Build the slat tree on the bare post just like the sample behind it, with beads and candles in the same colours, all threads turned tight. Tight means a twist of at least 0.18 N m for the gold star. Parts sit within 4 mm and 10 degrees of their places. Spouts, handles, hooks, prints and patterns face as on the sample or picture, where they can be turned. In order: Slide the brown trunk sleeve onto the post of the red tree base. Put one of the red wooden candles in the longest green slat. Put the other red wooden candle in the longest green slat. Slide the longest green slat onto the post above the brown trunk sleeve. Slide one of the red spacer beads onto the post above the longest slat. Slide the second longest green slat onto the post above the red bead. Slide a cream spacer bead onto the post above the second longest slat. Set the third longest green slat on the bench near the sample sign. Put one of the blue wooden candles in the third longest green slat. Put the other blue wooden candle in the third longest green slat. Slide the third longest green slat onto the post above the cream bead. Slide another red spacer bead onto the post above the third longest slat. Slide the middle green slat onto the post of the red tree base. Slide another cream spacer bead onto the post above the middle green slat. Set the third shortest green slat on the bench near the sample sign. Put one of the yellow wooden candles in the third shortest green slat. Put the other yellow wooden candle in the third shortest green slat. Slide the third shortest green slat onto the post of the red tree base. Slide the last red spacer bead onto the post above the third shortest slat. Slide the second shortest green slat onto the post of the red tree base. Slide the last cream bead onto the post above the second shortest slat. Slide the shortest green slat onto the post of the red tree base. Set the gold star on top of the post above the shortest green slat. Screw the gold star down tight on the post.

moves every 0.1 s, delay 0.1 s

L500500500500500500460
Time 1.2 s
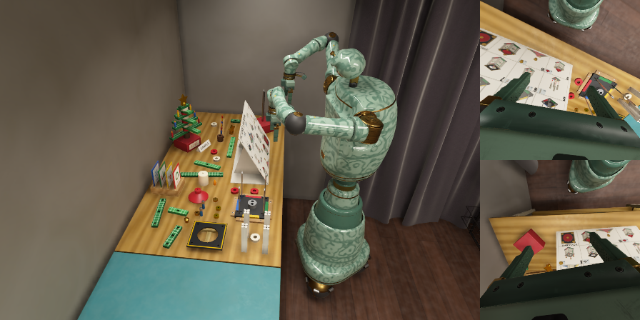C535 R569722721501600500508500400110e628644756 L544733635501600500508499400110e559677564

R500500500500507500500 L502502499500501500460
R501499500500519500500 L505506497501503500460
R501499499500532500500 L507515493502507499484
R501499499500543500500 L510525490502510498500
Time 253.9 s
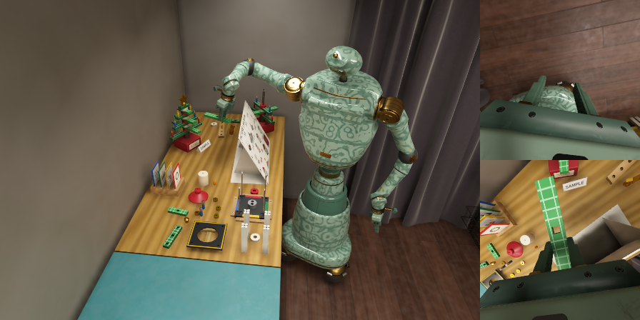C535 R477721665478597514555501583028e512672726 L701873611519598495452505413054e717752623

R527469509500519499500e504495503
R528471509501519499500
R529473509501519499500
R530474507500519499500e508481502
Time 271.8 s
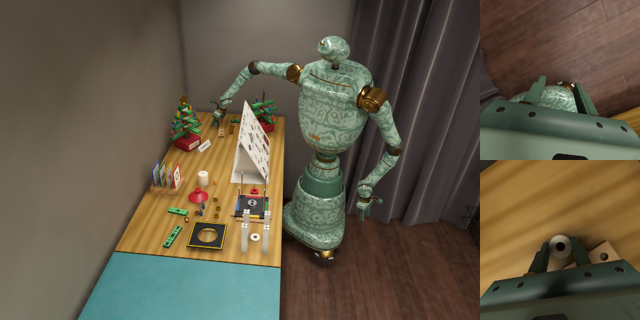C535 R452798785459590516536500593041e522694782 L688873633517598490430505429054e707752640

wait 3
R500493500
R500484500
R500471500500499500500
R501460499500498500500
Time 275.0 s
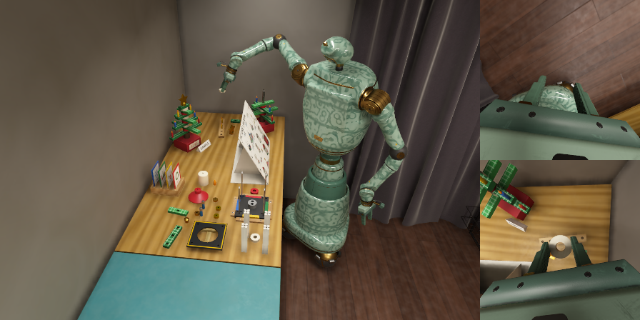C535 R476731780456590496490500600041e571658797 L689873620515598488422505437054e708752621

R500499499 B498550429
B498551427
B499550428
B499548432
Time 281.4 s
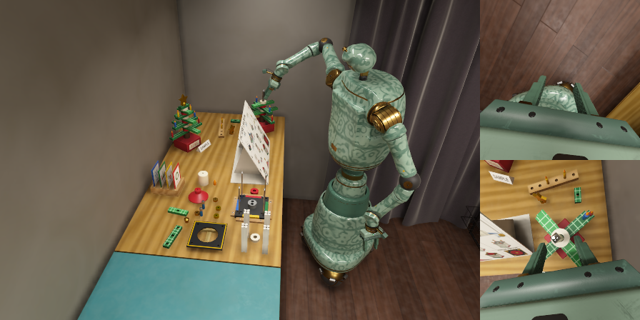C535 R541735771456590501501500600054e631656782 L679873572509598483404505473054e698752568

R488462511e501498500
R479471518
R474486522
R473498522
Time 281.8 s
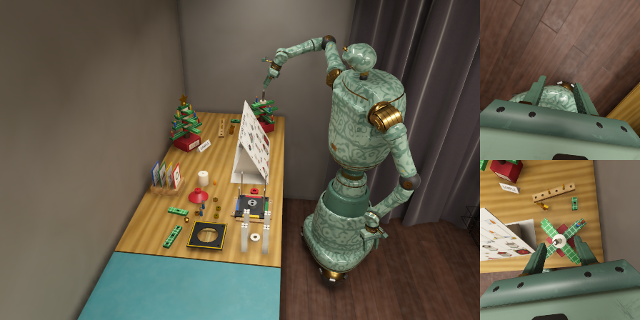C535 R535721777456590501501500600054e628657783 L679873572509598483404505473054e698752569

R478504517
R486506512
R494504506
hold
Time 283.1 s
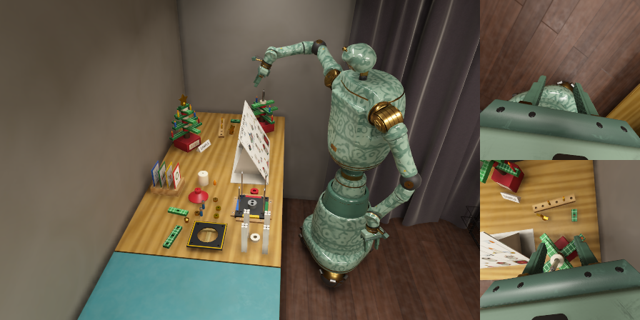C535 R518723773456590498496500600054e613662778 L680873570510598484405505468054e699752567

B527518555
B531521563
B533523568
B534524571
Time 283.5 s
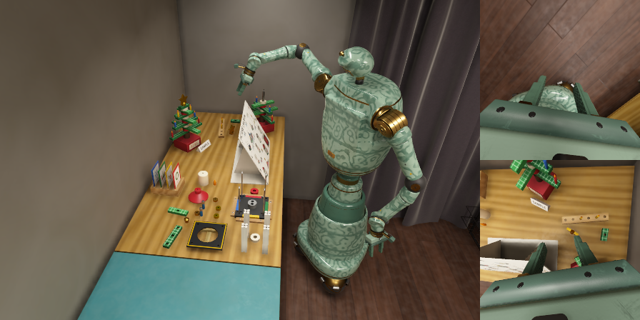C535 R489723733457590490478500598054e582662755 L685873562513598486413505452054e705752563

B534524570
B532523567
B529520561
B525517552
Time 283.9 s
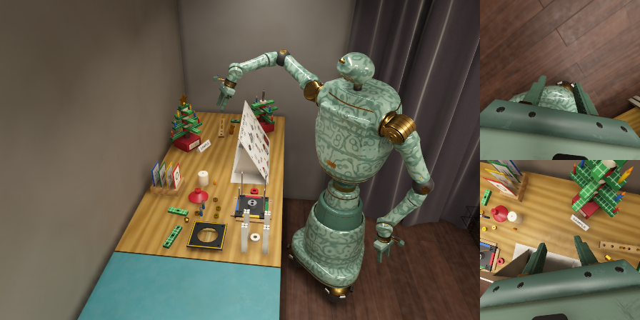C535 R466723684460590482459500591054e553662724 L693873555516598489424505435054e712752560

B520513541
B514509528
B508505515
B504502507
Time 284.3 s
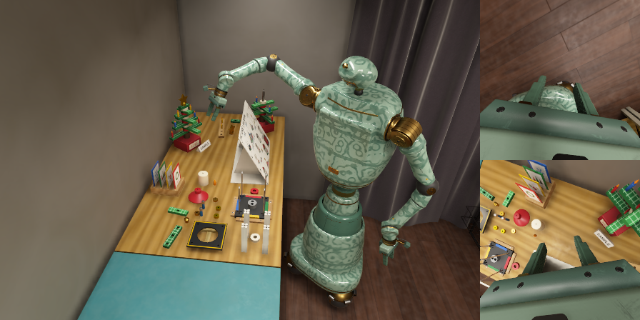C535 R459723660462590479451500587054e542662708 L697873552517598490430505429054e715752559

B506500510
B512500520
B518501531
B524502540
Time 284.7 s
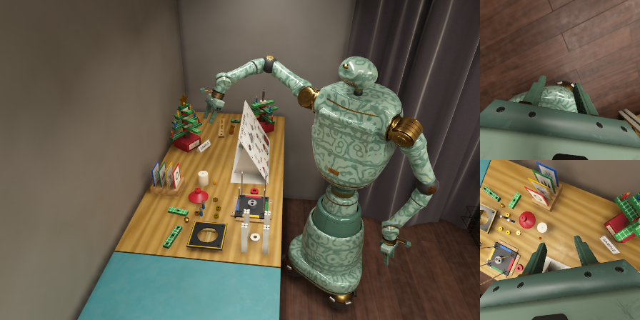C535 R454723647463590476446500584054e534662699 L697873552517598491434505425054e715752560

B528502548
B532502554
B534503559
B536503561
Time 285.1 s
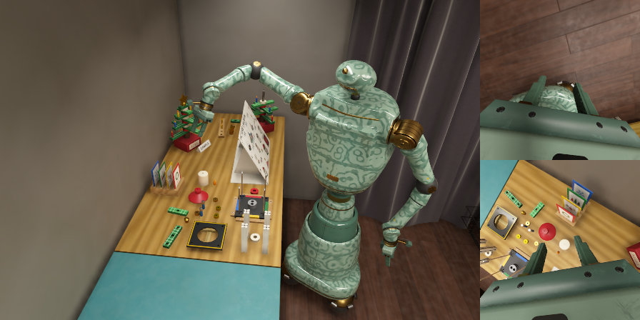C535 R443723607467590471434500575054e514662671 L698873552518598494446505416054e714752562

B537503562
B536503561
B534503558
B531503553
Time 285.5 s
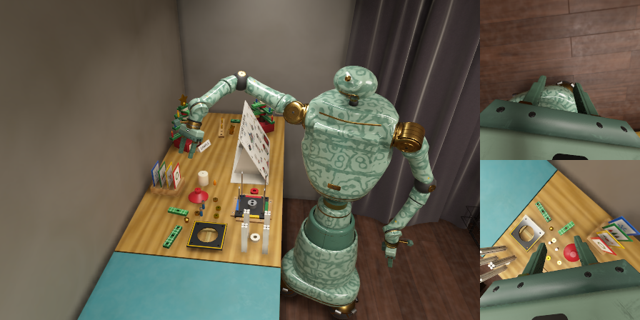C535 R439723560473590466421500562054e497662636 L699873551519598497462505407054e713752564

B527502546
B522502538
B517501529
B511501519
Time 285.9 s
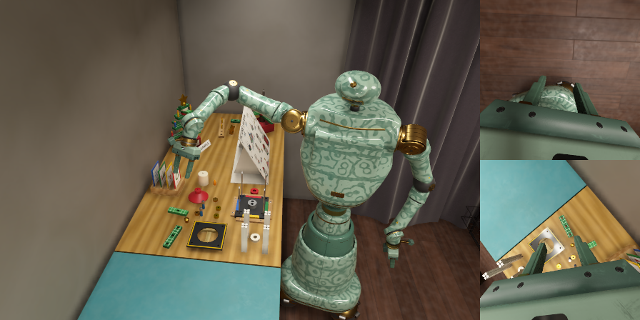C535 R441723529477590463415500552054e490662611 L700873550519598500473505404054e713752565

hold
hold
hold
hold
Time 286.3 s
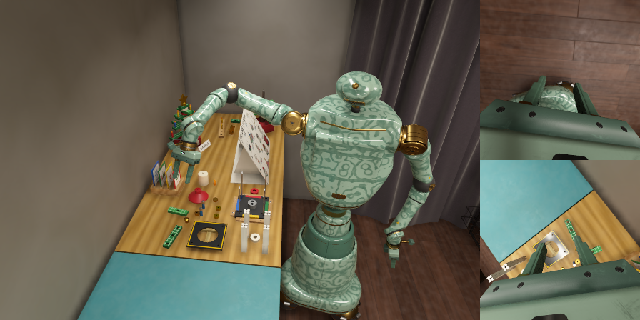C535 R441722526478590463414500551054e489662608 L701873550519598500475505403054e713752565

hold
hold
hold
R494505498500500500491
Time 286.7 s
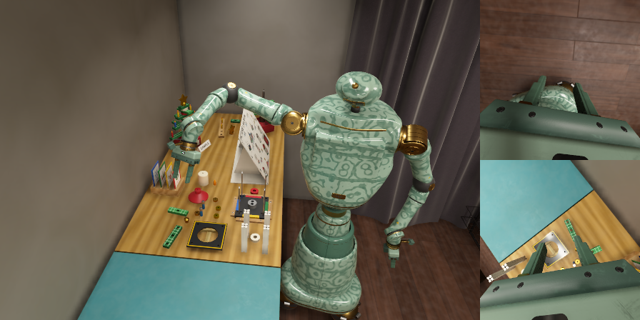C535 R441722526478590463414500551054e489662608 L701873550519598500475505403054e713752565

R488512495
R482524492500499500500
R478534491500497500500
R479544492500496500500
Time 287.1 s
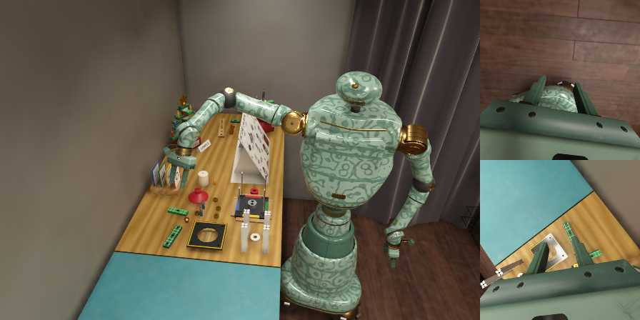C535 R434732523479590462413500549045e485671603 L701873550519598500475505403054e713752565

R482550493500495500500
R486552494500494500500
R489553495500494501500
R492554496500494501500
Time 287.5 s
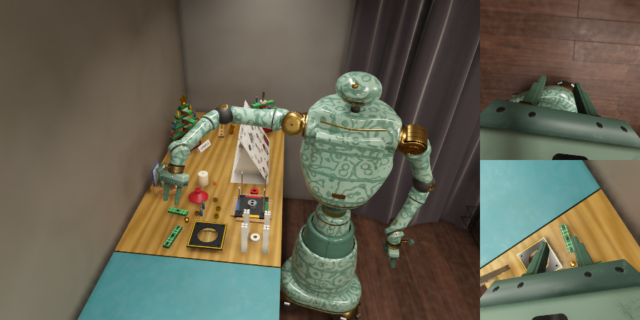C535 R428753520482590461409500542045e482687596 L700873550519598500475505403054e713752565

R494554497500495500500
R496554498500495500500
R498552498501495501500
R499546499501496501500
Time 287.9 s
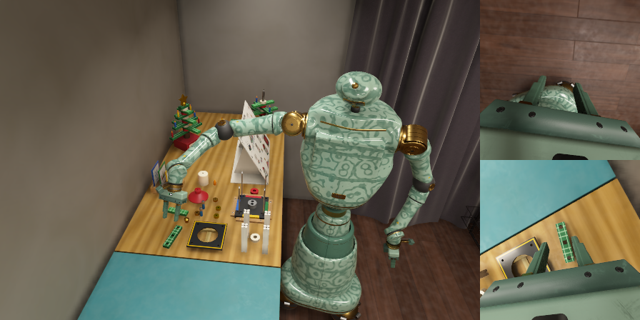C535 R426776519486591460406500534045e483704589 L700873550519598500475505403054e713752565

R499538499
R499527500500499500500
R500518500
R500508500
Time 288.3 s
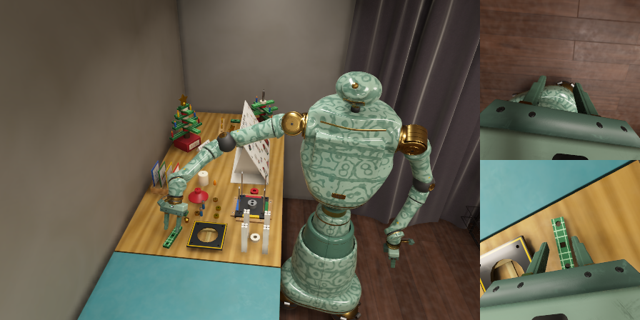C535 R426789519487591460405501532045e485713583 L701873550519598500475505403054e713752565

hold
hold
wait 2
R500504501
R499509501500499500500
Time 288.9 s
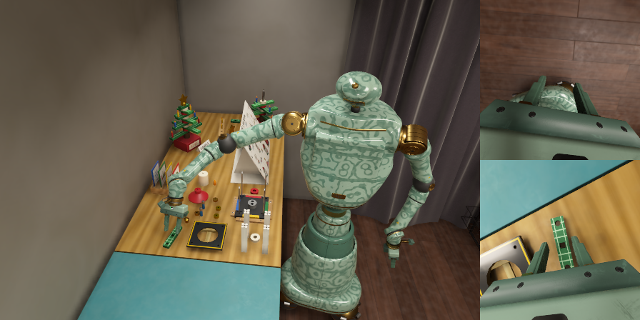C535 R426790519487591460405500532045e486713583 L701873550519598500475505403054e713752565

R499514501
R500516500
R500515500500500501500
R500511500
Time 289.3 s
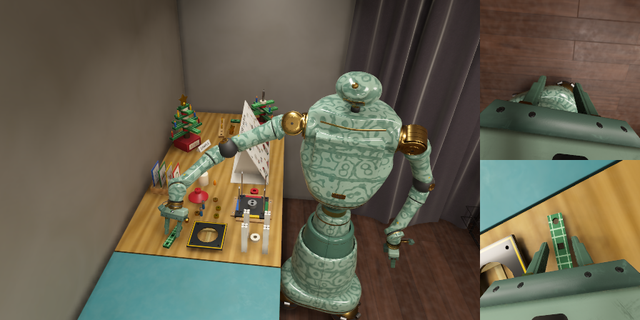C535 R426796519487591460405500531045e487718579 L700873550519598500475505403054e713752565

R500505500
hold
hold
R500500501500500500460
R500500501500500500460
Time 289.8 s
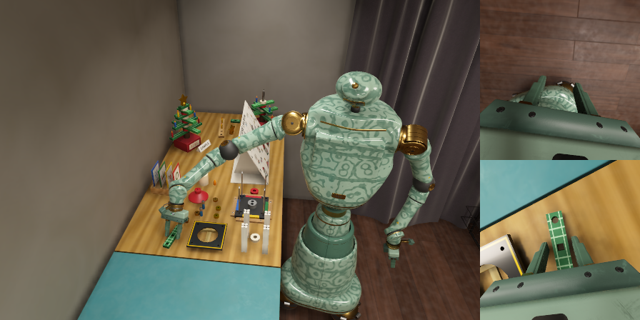C535 R426798519487591460405500531045e488719578 L701873550519598500475505403054e713752565

R500500500500500500464
R500499500
hold
hold
hold
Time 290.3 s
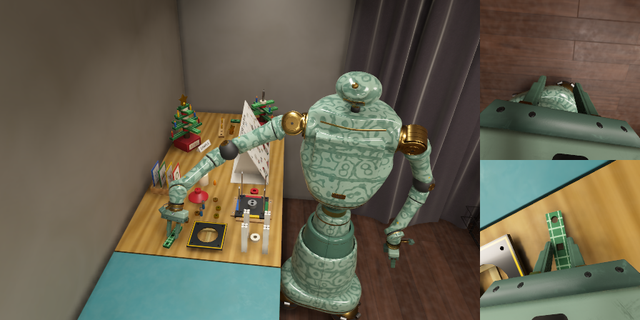C535 R426798519487591460405500531028e488718578 L701873550519598500475505403054e713752565

R500495500
R500490500
R500485500
R500483500
R500485500
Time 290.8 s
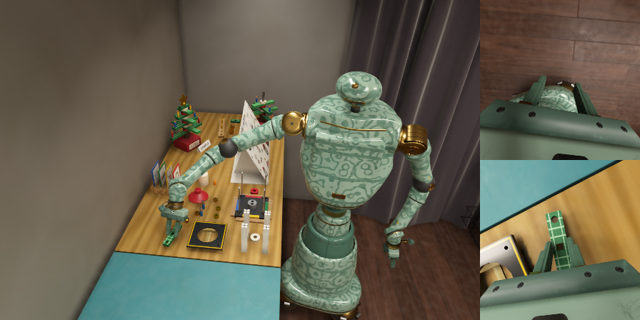C535 R425794519486591460405499531028e487716580 L701873550519598500475505403054e713752565

R500490501
R501495501
hold
R500499500
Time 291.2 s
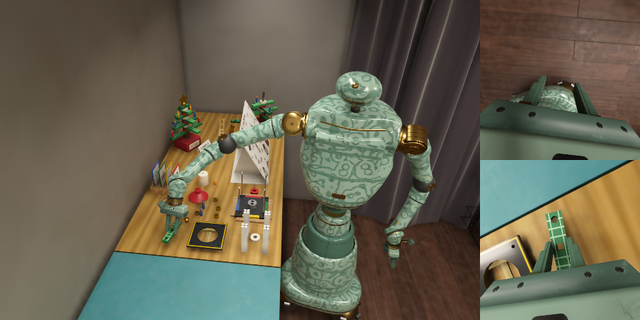C535 R426790519487591460405500531028e485713583 L701873550519598500475505403054e713752565

hold
hold
Re498496498
Re496491497
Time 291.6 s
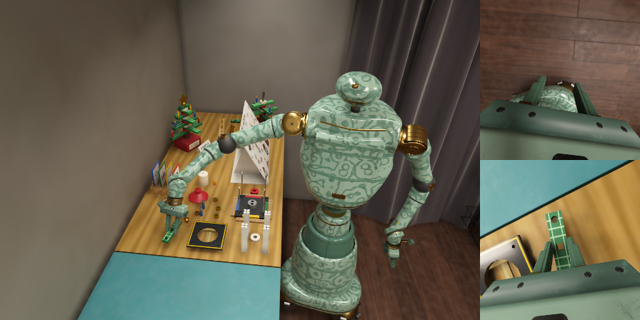C535 R426790519487591460405500531028e485713583 L701873550519598500475505403054e713752565

R500499499e496489497
Re496490497
Re497491497
Re497491496
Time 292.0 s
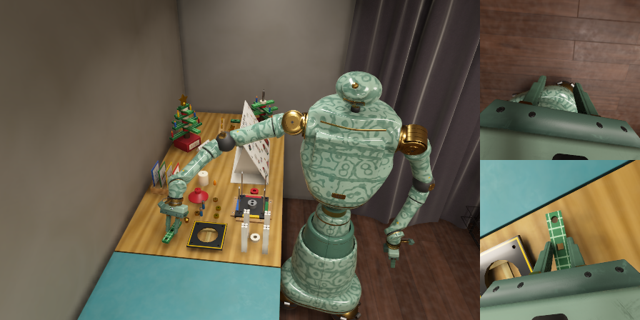C535 R426790519487591460405500531028e484708581 L700873550519598500475505403054e713752565

hold
R500499500e498492496
Re497490495
hold
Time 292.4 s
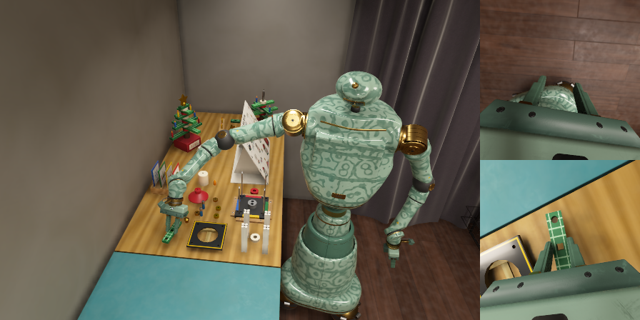C535 R426790519487591460405500531028e483705580 L701873550519598500475505403054e713752565

Re498493495
hold
Re499493495
hold
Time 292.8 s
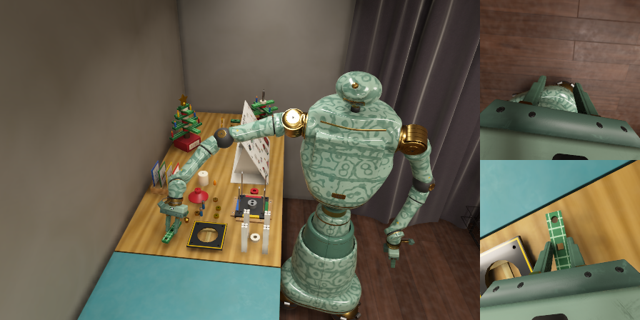C535 R426790519487591460405500531028e482702578 L701873550519598500475505403054e713752565

hold
hold
R500492500500499500500
R501483499
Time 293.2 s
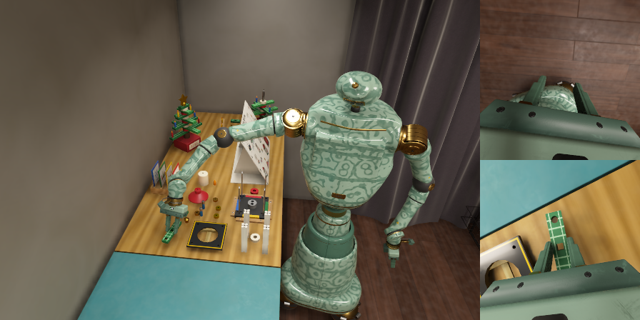C535 R426790519487591460405500531028e482701578 L700873550519598500475505403054e713752565

R503471499500497500500
R506463496500494500500
R511458492500490500500
R518459487500486500500
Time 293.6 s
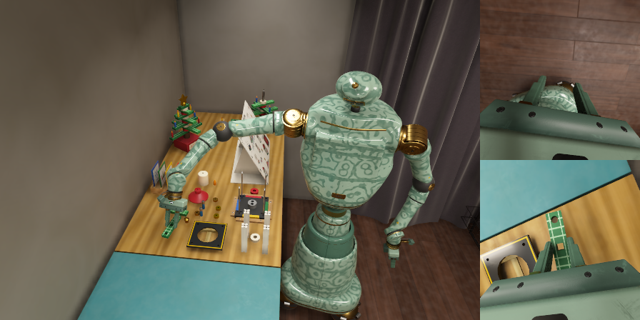C535 R427777518489591459403499525028e481694585 L701873550519598500475505403054e713752565

R526467481500483499500
R532479476500482499500
R536490474500482500500
R537497472500482500500
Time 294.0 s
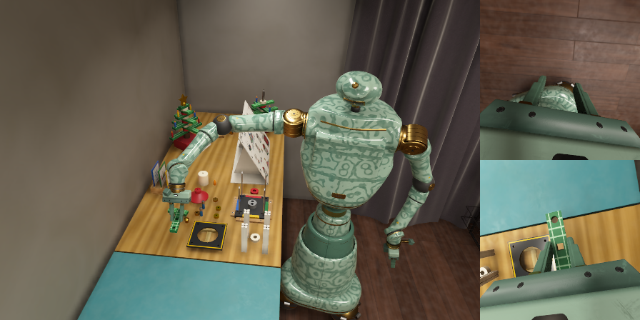C535 R439765509499591458400500501028e481691586 L701873550519598500475505403054e713752565

R538500472500482500500
R538500472500482500500
R538499473500482499500
R537499473499482499500
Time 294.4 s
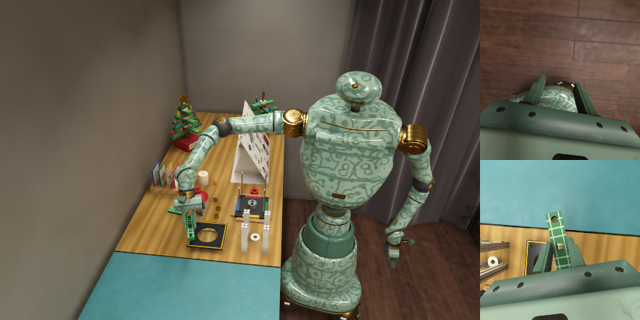C535 R455765498510591460403500474028e481692580 L700873550519598500475505403054e713752565

R537499473499482500500
R536500474500483500500e501500476
R534500476500484500500
R529499479500486500500
